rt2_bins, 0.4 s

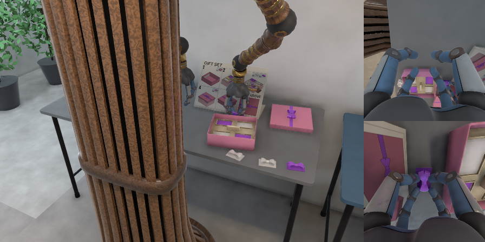R 638 -164 49, -7 -1 -100, -77 63 5, 38, tips 0 -28 178, 27 0 178, 1 30 178, -30 -1 178. L 439 71 174, 0 0 -100, 56 83 0, 54, tips 0 37 179, 37 0 179, 0 -37 179, -36 0 179. Base. Camera -765 -524 858, 77 38 -52, 43 -90 -3

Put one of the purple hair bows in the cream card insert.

0 127 128 145 127 124 129 209 128 128 128 128 128 128 128 128 128 128 128 128 128 128 128 128 128 128 185 128 128 128 128 128 128 128 128 128 128 128 128 128 128 128
